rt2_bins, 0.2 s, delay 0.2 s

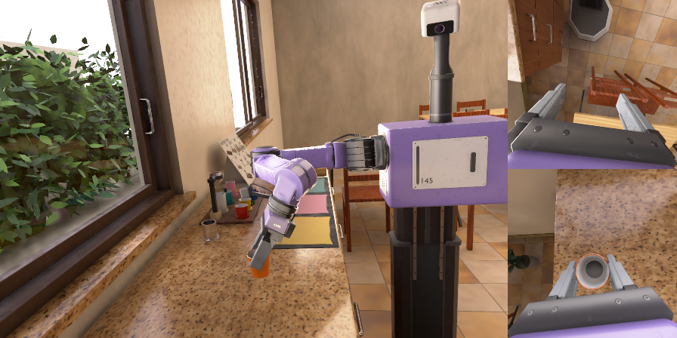R 453 -524 156, 8 -50 -87, -99 -15 0, 54. L 411 107 375, 0 0 -100, 0 100 0, 94. Base. Camera 1193 -366 543, -96 -18 -23, -17 98 -10

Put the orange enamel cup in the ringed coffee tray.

0 127 132 128 127 127 126 123 128 128 128 128 128 128 0 128 128 128
